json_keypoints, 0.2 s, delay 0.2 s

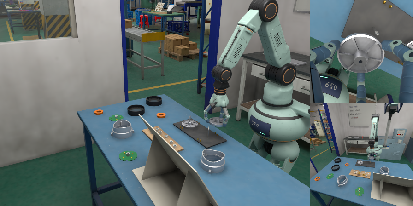R 374 -29 104, 0 1 -100, -1 -100 -1, 83, tips 0 -51 146, 42 24 146, -43 24 146. Base. Camera 1262 940 749, -44 -81 -39, -88 48 0
{"arm": {"points": [374.4, -30.4, 224.4, 374.3, 22.8, 105.1, 373.6, -80.2, 103.6], "thumb": [0.0, -50.8, 146.3], "index": [42.3, 24.3, 146.4], "middle": [-42.6, 24.0, 146.5]}, "base": [0.0, 0.0, 0.000]}

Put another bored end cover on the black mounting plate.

{"arm": {"points": [373.8, -65.9, 224.3, 373.6, -21.3, 104.5, 373.1, -109.3, 104.1], "thumb": [0.0, -34.0, 144.1], "index": [19.8, 11.3, 141.5], "middle": [-20.6, 11.3, 142.2]}}
